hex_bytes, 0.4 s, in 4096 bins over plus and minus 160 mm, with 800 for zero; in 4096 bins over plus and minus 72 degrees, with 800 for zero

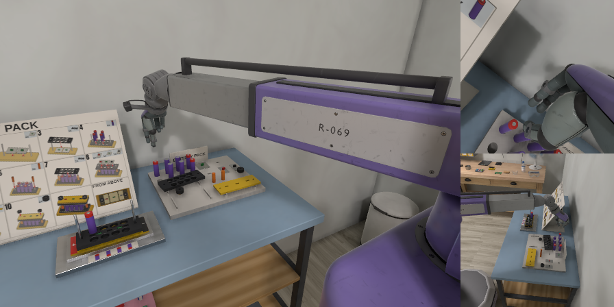R -259 348 844, 0 100 0, -47 1 88, 20, tips 15 30 122, 23 65 123, 6 65 123, -9 31 78, -18 32 70. Base. Camera 1317, 0 42 91, 100 0 0

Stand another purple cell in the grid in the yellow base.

7DD82AA74800800800C7D800800800800800800800800800800800800800800800800800800
